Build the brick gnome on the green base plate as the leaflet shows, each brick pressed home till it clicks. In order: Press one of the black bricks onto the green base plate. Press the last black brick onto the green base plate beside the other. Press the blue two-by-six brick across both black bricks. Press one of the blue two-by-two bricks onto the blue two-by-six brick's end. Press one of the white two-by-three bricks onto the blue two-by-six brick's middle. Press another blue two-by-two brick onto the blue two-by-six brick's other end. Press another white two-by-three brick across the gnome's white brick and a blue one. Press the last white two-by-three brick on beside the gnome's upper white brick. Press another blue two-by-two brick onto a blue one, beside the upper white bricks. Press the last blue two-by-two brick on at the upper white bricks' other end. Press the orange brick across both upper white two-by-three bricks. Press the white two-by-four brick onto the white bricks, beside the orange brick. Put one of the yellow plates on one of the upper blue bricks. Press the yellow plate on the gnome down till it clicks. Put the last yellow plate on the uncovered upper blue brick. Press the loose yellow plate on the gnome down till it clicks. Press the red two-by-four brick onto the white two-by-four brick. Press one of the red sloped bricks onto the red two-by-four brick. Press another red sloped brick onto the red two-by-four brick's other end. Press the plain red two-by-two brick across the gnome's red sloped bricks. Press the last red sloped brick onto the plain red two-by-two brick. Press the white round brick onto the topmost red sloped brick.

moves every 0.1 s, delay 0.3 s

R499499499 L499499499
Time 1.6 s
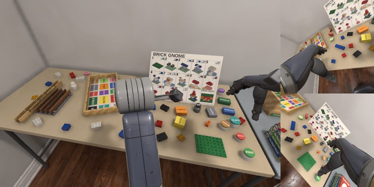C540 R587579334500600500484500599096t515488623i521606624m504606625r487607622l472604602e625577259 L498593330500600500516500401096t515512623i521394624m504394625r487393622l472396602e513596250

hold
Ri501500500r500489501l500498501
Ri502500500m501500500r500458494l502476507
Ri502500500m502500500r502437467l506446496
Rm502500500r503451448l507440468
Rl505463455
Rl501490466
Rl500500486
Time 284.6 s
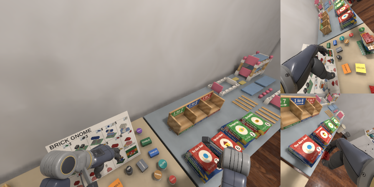C540 R593659319499600500577501564027t515525624i523566626m506567625r490543556l478542550e542634233 L468645308499600500433499426075t515499624i524408625m506408625r490459566l479460559e444636226

R503501499 B481556530
B482552528
B485545524
B489536518
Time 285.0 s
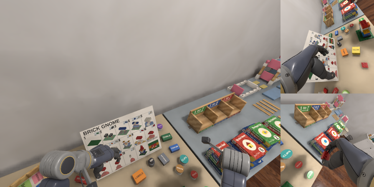C540 R595658319500600500577500564027t515525624i523566626m506567625r490543556l478542550e546634234 L470645309500600500433500426075t515499624i524408625m506408625r490459566l479460559e448636228

B492524512
B496511506
B499507504
B499515508
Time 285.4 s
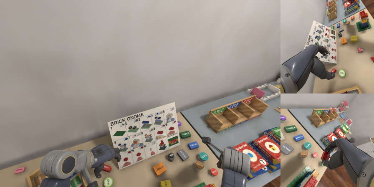C540 R595658319500600500577499564027t515525624i523566626m506567625r490543556l478542550e547634235 L470645309500600500433501426075t515499624i524408625m506408625r490459566l479460559e449636229

B497529515
B495541522
B494551526
B493558529
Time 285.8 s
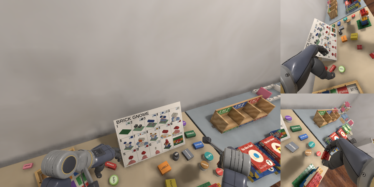C540 R594659319499600500577501564027t515525624i523566626m506567625r490543556l478542550e543634234 L469645309499600500433500426075t515499624i524408625m506408625r490459566l479461559e445636227

B492561531
B492559531
B493554528
B494547525
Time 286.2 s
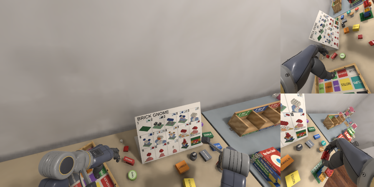C540 R594658319500600500577500564027t515525624i523566626m506567625r490543556l478542550e546634234 L469645308500600500433500426075t515499624i524408625m506408625r490459566l479460559e447636227

B495538520
B497527514
B499514507
hold
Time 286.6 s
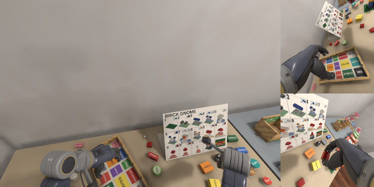C540 R595658319500600500577500564027t515525624i523566626m506567625r490543556l478542550e546634234 L470645309500600500433500426075t515498624i524408625m506408625r490459566l479460559e448636228

hold
hold
hold
hold
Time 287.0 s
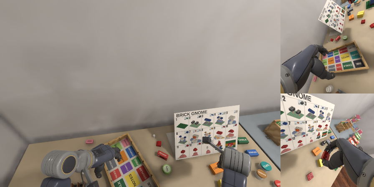C540 R596658319500600500577500564027t515525624i523566626m506567625r490543556l478542550e547634235 L471645309500600500433500426075t515498624i524408625m506408625r490459566l479460559e449636228

hold
hold
hold
hold
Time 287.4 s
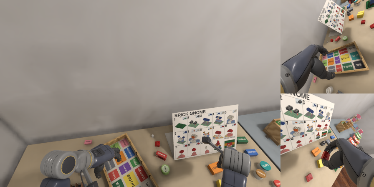C540 R595659319500600500577500564027t515525624i523566626m506567625r490543556l478542550e545634234 L469645309500600500433500426075t515498624i524408625m506408625r490459566l479460559e447636228

R502500498
R511501493500496500500
R522502487500492500500t502517496i499489497m500493498
R531504484500488500500
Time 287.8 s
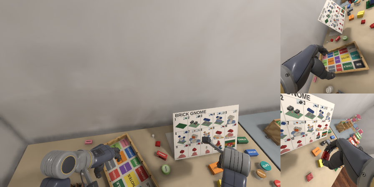C540 R595659319500600500577500564027t515525624i523566626m506567625r490543556l478542550e545634234 L470645309500600500433500426075t515498624i524408625m506408625r490459566l479460559e447636228

R537506482500485500500
R538507482500483500500
R535506482500482500500
R532505483500481499500
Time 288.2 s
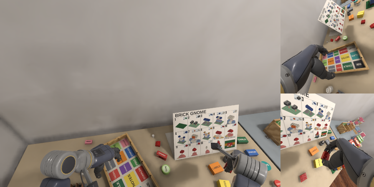C540 R603660315500600500569500572027t515525624i523566626m506567625r490543556l478542550e544634236 L470645309500600500433500426075t515498624i524408625m506408625r490459566l479460559e447636228

R531505484500481499500
R531505485500482500500
R531505485500482500500
R531505484500482499500
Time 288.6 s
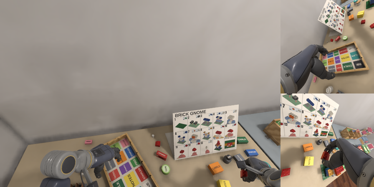C540 R619663308499600500548501588027t515525624i523566626m506567625r490543556l478542550e546636247 L470645309500600500433500426075t515498624i524408625m506408625r490459566l479460559e447636228

R532505483500482499500
R533506483500482499500
R534507483500482500500
R533508483500484500500
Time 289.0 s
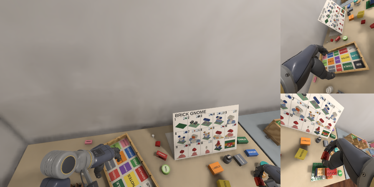C540 R633665302499600500523500597027t515525624i523566626m506567625r490543556l478542550e559635262 L470645309500600500433500426075t515498624i524408625m506408625r490459566l479460559e447636228

R531509484500486499500
R522511488499490499500
R513512492499495499500
R505510496500498499500
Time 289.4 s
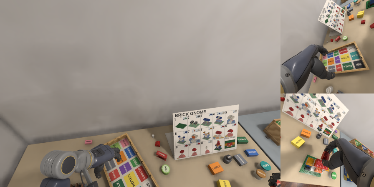C540 R647669295499600501497499600027t515525624i523566626m506567625r490543556l478542550e578629270 L470645309500600500433500426075t515498624i524408625m506408625r490459566l479460559e447636228

R501506498
R500502499
hold
hold
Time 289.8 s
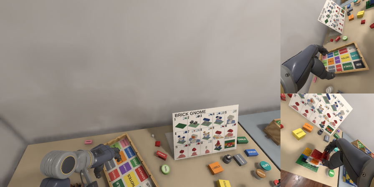C540 R654674291500600500487500599027t515525624i523566626m506567625r490543556l478542550e587625269 L469645309500600500433500426075t515498624i524408625m506408625r490459566l479460559e446636228

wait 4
R498499499
hold
hold
hold
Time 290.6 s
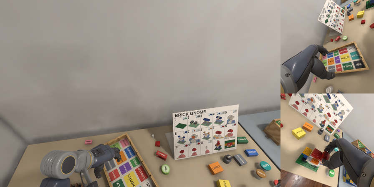C540 R655675291500600500487500599027t515525624i523566626m506567625r490543556l478542550e587625269 L469645309500600500433500426075t515498624i524408625m506408625r490459566l479460559e447636228

R498499499500501501500
R498500499501502502500
R497500498501503503500
R498500498
R498501499500501501500
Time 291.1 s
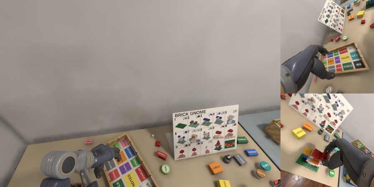C540 R654675292500600500488500599027t515525624i523566626m506567625r490543556l478542550e587625269 L469645309500600500433500426075t515498624i524408625m506408625r490459566l479460559e447636228

R499502499
R499503499
R499503499
hold
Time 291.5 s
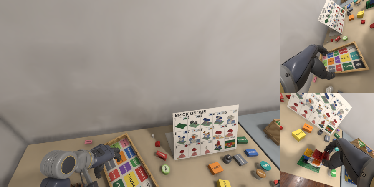C540 R654675291497600501491499600027t515525624i523566626m506567625r490543556l478542550e587625269 L469645309500600500433500426075t515498624i524408625m506408625r490459566l479460559e447636228

hold
hold
R499498499
R499497499
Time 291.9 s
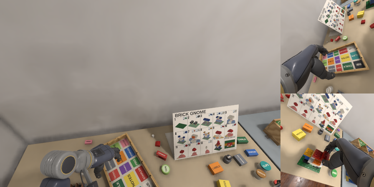C540 R654676291496600501491499600027t515525624i523566626m506567625r490543556l478542550e587625269 L470645309500600500433500426075t515498624i524408625m506408625r490459566l479460559e447636228

R499497499
hold
R500499498
R500500498t503517496
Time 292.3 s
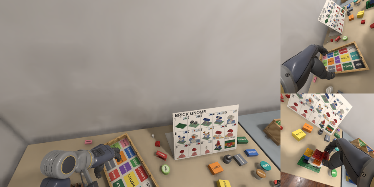C540 R653676291496600501491499600027t515525624i523566626m506567625r490543556l478542550e587625269 L469645309500600500433500426075t515498624i524408625m506408625r490459566l479460559e447636228

R499501499
R499502499
R499502499
R499501499
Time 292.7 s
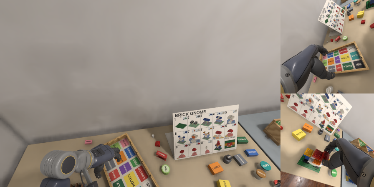C540 R654676291496600501491499600027t516525624i523566626m506567625r490543556l478542550e587625269 L469645309500600500433500426075t515498624i524408625m506408625r490459566l479460559e447636228

hold
hold
R499499499
R499497499
R500497499
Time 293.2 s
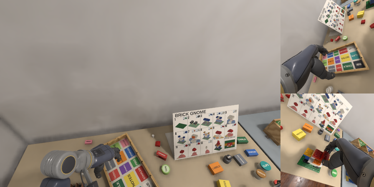C540 R654676291496600501491499600027t516525624i523566626m506566625r490543556l478542550e587625269 L470645309500600500433500426075t515498624i524408625m506408625r490459566l479460559e447636228

R500498500501499500500
R500499499
R500500499
R499501499
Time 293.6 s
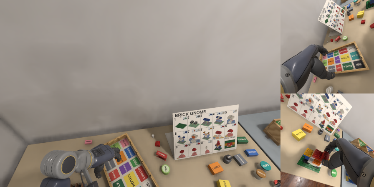C540 R654676291496600501490499600027t516525624i523566626m506566625r490543556l478542550e587625269 L469645309500600500433500426075t515498624i524408625m506408625r490459566l479460559e447636228

R499502499
hold
hold
hold
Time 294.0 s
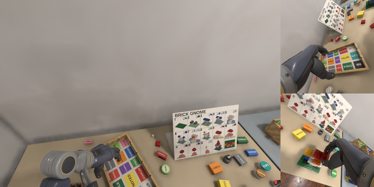C540 R654676291496600501490498599027t516525624i523566626m506566625r490543556l478542550e587625269 L469645309500600500433500426075t515498624i524408625m506408625r490459566l479460559e447636228

R499503499t503528491i498484494m500489496l500500501
R499505499t504539484i497479491m499483493
R498506498499500500500t504540483i497479491
R498507498i497479492m499483493
R498510498499500501500i498478492
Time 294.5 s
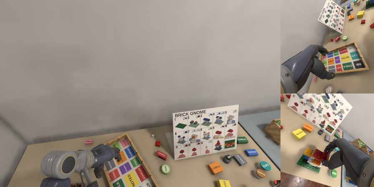C540 R654677292496600501490498599026t516525624i523565625m506566625r490543556l478542551e587625269 L470645309500600500433500426075t515498624i524408625m506408625r490459566l479460559e447636228

R497512498
hold
Rt505540482i497480493m499482492
hold
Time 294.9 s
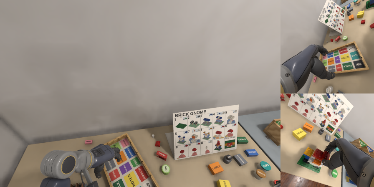C540 R654678292497600501490499599025t515526624i523565625m506566625r490543556l478542551e588625269 L470645309500600500433500426075t515498624i524408625m506408625r490459566l479460559e447636228

hold
R499505499500500501500t502521494i499489497m500490497
R500500499t501500500i501500500m501500500
R501499499t500498500i501501500m501501500
Rt500498500i500502500m500502500
Rt500497500i500503500m500503500
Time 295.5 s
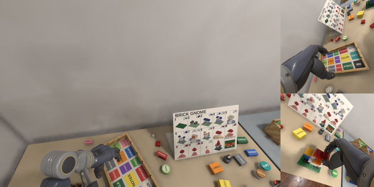C540 R654678292497600501490499599026t514526624i523566625m505566625r490543556l478542551e588625269 L470645309500600500433500426075t515498624i524408625m506408625r490459566l479460559e447636228

R499497499t500493500i500508500m500508500r500499502l500500501
R498487499t500492500i500509500m500509500r500497503l501498505
R497478500i500507500r500498506l500499503
R491476505t500498500r500499504l501498505
